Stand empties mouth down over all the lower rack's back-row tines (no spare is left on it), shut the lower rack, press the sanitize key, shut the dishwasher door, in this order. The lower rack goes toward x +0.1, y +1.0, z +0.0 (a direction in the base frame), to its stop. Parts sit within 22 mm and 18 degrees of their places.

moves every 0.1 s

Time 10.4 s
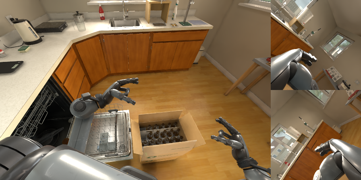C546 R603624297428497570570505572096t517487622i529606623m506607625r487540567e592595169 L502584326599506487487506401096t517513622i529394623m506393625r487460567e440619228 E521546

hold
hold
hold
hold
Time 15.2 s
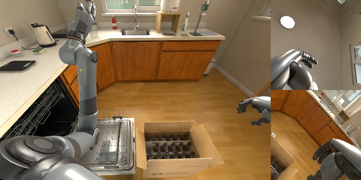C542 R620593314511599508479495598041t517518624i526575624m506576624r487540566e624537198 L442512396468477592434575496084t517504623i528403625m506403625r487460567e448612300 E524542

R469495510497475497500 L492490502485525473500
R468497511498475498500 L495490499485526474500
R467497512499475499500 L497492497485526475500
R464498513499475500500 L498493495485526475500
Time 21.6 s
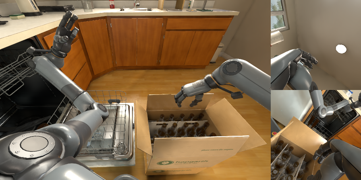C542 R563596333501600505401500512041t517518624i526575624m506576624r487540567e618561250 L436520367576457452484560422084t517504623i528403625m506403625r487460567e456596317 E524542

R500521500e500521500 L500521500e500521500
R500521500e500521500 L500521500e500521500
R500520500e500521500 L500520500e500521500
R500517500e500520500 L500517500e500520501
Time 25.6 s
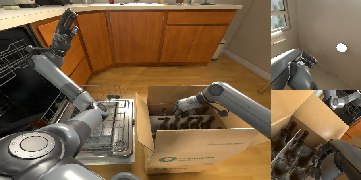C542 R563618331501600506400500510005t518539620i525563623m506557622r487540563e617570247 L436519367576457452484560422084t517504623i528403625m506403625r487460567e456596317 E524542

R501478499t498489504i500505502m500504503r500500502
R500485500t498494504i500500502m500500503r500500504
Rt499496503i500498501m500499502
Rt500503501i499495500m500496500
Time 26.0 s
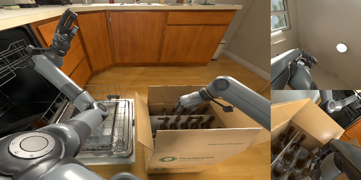C542 R563612331501600506400500510011t517533624i525564625m506558625r487540566e618568247 L436519367576457452484560422084t517504623i528403625m506403625r487460567e456596317 E524542

R500500500t500506500i499493500m500494500
Rt500506500i499494500m500495500
Rt500499500i500499500m500503500
R500501500t500491500i501507500m500512500
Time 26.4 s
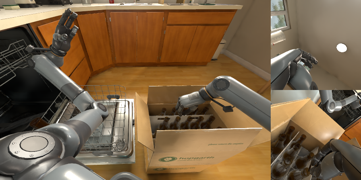C542 R563612331501600505400500510000t517538624i524557625m506553625r487540566e618568247 L436519367576457452484560422084t517504623i528403625m506403625r487460567e456596317 E524542

R499503501t500485500i501513500m500516500
R498505501t500483500i501515500m500517500
R498507502i501511500m500512500
R497508502
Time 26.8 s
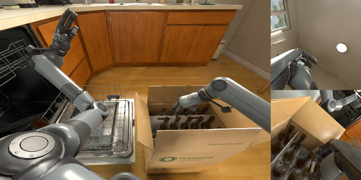C542 R563614332501600505400500510035t517521624i526573625m506573625r487540566e617569247 L436519367576457452484560422084t517504623i528403625m506403625r487460567e456596317 E524542

R497508502m500503500
R498506502
R499504502t500499500
R499503501
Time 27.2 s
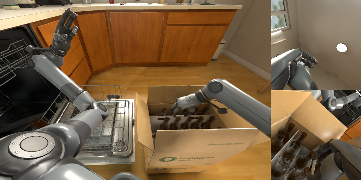C542 R562617333500600505400500510040t517518624i526575625m506575625r487540566e616570248 L436519367576457452484560422084t517504623i528403625m506403625r487460567e456596317 E524542

hold
hold
hold
R500511499
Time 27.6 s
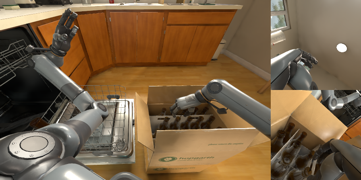C542 R562617333501600505400500510041t517518624i526575625m506575625r487540566e616570248 L436519367576457452484560422084t517504623i528403625m506403625r487460567e456596317 E524542

R500522499
R499530499
R499530500t500504500i500496500m500497500
R500524500t500506500i499493500m500495500
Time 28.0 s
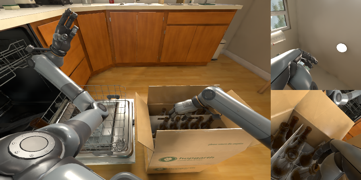C542 R561629333500600505400500510040t517519624i526574625m506575625r487540566e615575248 L436519367576457452484560422084t517504623i528403625m506403625r487460567e456596317 E524542

R500517499m500495500
R500509499t500505500i499493500m500495500
R500504500t500505500i499493500m500495500
Rt500505500i499493500m500495500
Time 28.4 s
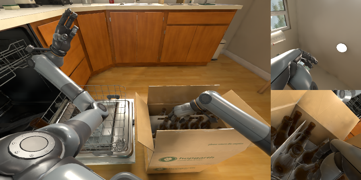C542 R561634332500600505400500510026t517525624i525566625m506568625r487540566e614577248 L436519367576457452484560422084t517504623i528403625m506403625r487460567e456596317 E524542

Rt500500499i500498499m500495500
Rm500494500
Rt501510498i499493498m500497499
Rt502522495i499488497m500494497r500500498
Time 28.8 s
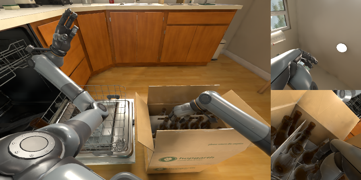C542 R561634332501600505400500510024t516523623i525564625m506564625r487540566e614577248 L436519367576457452484560422084t517504623i528403625m506403625r487460567e456596317 E524542

Rt503528492i499486496m500492495r500500497
R501495499m500491496
R502490499t503524493i499486496m500490496r500500497
R503482498t503525492i499485495m500489495r500500497
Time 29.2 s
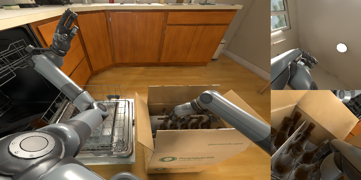C542 R562632332501600505400500510021t516527624i525564625m506565625r487540563e614577247 L436519367576457452484560422084t517504623i528403625m506403625r487460567e456596317 E524542

R502477498e505488499
R502475498t504527491i499484495r500500497e505487500
R503476498t504530489i499482494m500487494e505488499
R502477498t505533487i498481493m500486493r500501497
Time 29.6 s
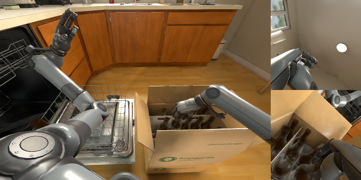C542 R563622331500600505400500510021t516527624i525563625m506565624r487540560e617572247 L436519367576457452484560422084t517504623i528403625m506403625r487460567e456596317 E524542

R502477499
R501476499r500501498
R500477500r500501499
R500485500
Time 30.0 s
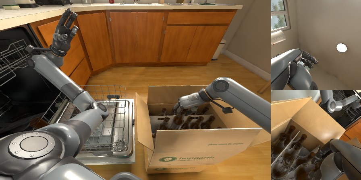C542 R563612331500600506400500510021t516527624i525563625m506565624r487541557e618568247 L436519367576457452484560422084t517504623i528403625m506403625r487460567e456596317 E524542

hold
hold
hold
R500492500
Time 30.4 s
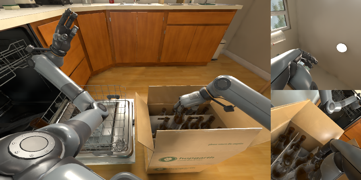C542 R563611331500600505400500510021t516527624i525563625m506565624r487542557e618568247 L436519367576457452484560422084t517504623i528403625m506403625r487460567e456596317 E524542

R501482500
R500468500
R499456500
R499446502e500476509
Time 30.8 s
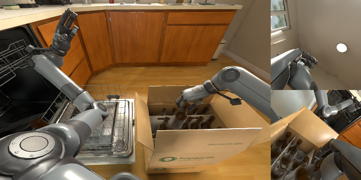C542 R563599331500600506400500510021t516527623i525563625m506565624r487542557e618563248 L436519367576457452484560422084t517504623i528403625m506403625r487460567e456596317 E524542

R498443502499499501500e498476511
R498450504497499506500e496484511
R497460507496498512500e494491512
R496471510494497518500
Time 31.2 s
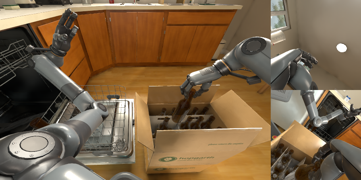C542 R562578333492600502401491508021t516527623i525563625m506565624r487542557e617556253 L436519367576457452484560422084t517504623i528403625m506403625r487460567e456596317 E524542

R494477512493497523500
R490480512493498525500
R487477512493499525500
R482474513493501525500
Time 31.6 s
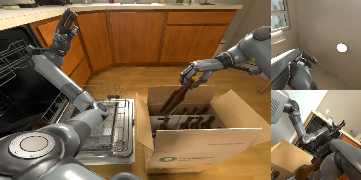C542 R557568337458590492409458507020t516527623i525563625m506565624r487542557e611559260 L436519367577457452484560422084t517504623i528403625m506403625r487460567e456596317 E524542

R478473513493502525500
R475472512493503525500
R472470512493504525500
R468469512492506524500
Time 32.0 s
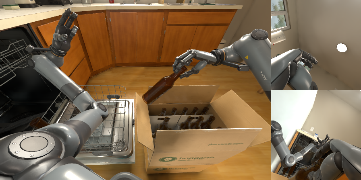C542 R545554343428568485431430516020t516527623i525563625m506565624r487542557e605565265 L436519367576457452484560422084t517504623i528403625m506403625r487460567e456596317 E524542

R465470512492507524500e482529507
R462470511491508524500e479534506
R461470510491508523500e480531503
R459471509490509523500e477531503
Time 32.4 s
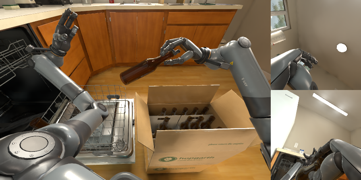C542 R529540348408538487460414533020t516527623i525563625m506565624r487542557e597576268 L436519367576457452484560422084t517504623i528403625m506403625r487460567e456596317 E524542

R458473509490509523500
R459474509490509522500
R458476508489509522500
R457478507488508522500
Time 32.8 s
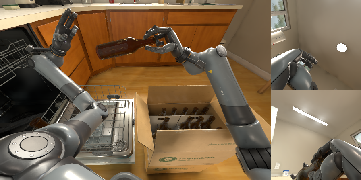C542 R511528352400505496494413550020t516527623i525563625m506565624r487542557e587586270 L436518367576457452484560422084t517504623i528403625m506403625r487460567e456596317 E524542

R460482506489507520500
R469486504492506516500
R479491502495505510500
R490495500497503505500
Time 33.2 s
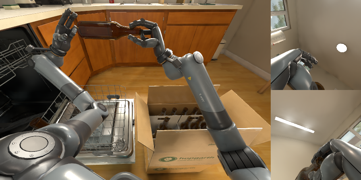C542 R498521355402483505517422560020t516528623i525563625m506565624r487542557e578591271 L436519367576457452484560422084t517504623i528403625m506403625r487460567e456596317 E524542

R496499499
R500500500500500501500
hold
hold
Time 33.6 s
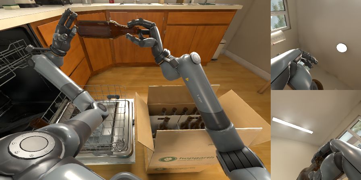C542 R497521355402481506518423561020t516527623i525563625m506565624r487542557e578591271 L436519367576457452484560422084t517504623i528403625m506403625r487460567e456596317 E524542

L505506503499502496500
R500499499501500502500 L511514508498505492500
L516522512498508488500
R500500500500500501500 L519524512498509487500
